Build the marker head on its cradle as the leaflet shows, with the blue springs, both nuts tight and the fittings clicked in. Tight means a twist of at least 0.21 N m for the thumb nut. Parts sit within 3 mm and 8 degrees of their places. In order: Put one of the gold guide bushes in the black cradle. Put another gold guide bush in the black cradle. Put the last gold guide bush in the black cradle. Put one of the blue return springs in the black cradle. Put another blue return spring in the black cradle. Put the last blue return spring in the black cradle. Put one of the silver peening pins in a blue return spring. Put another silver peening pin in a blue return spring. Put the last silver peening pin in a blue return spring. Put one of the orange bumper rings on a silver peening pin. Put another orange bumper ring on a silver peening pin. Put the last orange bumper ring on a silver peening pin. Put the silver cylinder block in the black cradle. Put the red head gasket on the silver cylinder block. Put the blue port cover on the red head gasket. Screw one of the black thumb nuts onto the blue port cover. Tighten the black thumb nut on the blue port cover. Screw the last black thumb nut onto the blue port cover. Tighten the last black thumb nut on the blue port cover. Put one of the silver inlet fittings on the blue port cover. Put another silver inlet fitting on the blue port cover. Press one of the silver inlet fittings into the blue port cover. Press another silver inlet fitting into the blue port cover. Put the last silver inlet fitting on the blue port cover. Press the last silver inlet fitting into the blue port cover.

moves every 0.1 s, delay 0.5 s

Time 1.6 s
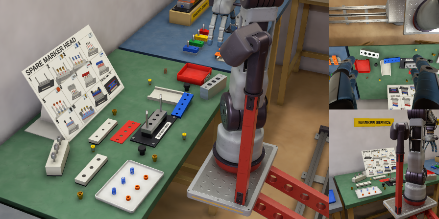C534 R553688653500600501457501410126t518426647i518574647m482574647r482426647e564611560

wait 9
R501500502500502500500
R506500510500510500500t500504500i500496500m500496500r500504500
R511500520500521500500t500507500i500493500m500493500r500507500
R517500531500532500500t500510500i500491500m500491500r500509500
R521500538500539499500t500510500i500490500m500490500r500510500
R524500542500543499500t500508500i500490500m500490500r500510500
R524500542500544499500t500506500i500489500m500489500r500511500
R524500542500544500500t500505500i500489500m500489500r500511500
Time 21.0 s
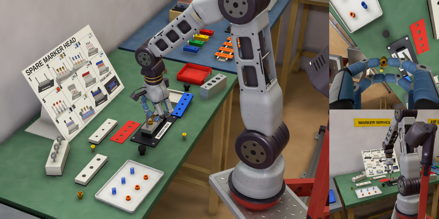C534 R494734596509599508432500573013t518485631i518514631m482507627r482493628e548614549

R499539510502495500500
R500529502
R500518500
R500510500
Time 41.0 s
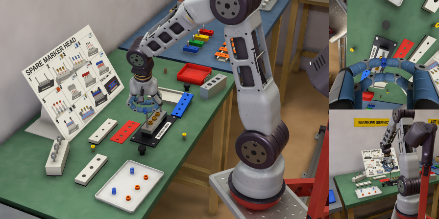C534 R485732608500597524400500502008t518488630i518512630m482506631r482494631e547614549

R500517499
R500509500
R500503500
hold
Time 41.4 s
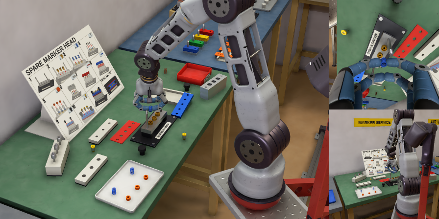C534 R488745616499596528400500496008t518488630i518512630m482506631r482494631e540618557

hold
R500503498
R499505497
R499505498
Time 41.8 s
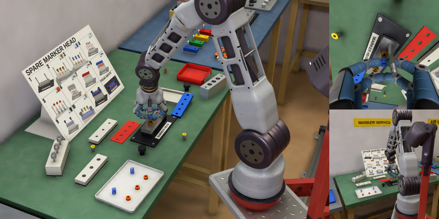C534 R488750616499596528400500496008t518488630i518512630m482506631r482494631e538619559

R499503499
R500503500
R500502499
R501501498
R500500498499499500500
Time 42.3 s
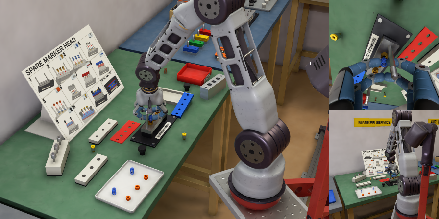C534 R487751615499596529400500496008t518488630i518512630m482506631r482494631e537620559

R501502501492500499500
R501503503484500499500
R500504504480500499500
R499504503481500499500
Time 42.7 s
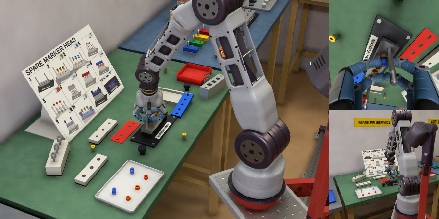C534 R487752615499596528400500496008t518488630i518512630m482506631r482494631e536620559

R499503503487500500500
R500501502
hold
hold
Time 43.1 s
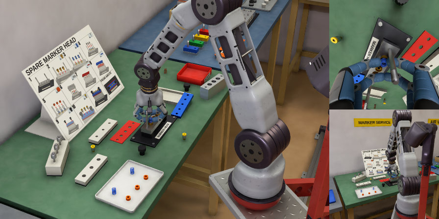C534 R488753615500599515400500495008t518488630i518512630m482506631r482494631e535622565

hold
R500500500500502500500t500502499i500497499m500496498r500504498
R500500501500503500500t500501500i500499500m500499500r500501500
R500500501500501500500t500499500i500501500m500501500r500499500
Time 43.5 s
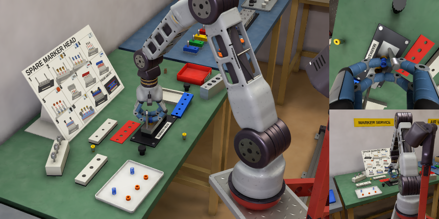C534 R488754616500600500400500495008t518488630i518512630m482506631r482494631e534624569

R500500500500497500500
R500500499500496500500t500499499i500501499m500501499r500499499
R499499500500496500500t500499499m500501499r500499499
R500490500500499500500t500495500i500505500m500505500r500495500
R500478500500502500500t500494500i500506500m500509500r500491500
